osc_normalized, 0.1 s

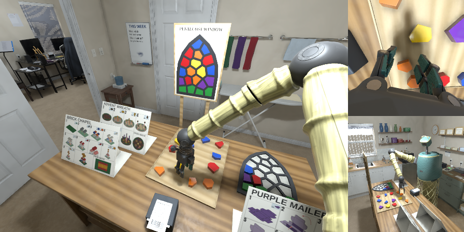R 630 -59 952, 0 0 -100, 68 -74 0, 56. Base. Head 0 33. Camera 139 -1 1626, 83 0 -55, 0 -100 0

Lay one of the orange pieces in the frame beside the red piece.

[0.040, 0.160, -0.011, 0.003, -0.003, -0.011, -0.01, 0.000, 0.000, 0.000, 0.000, 0.000]
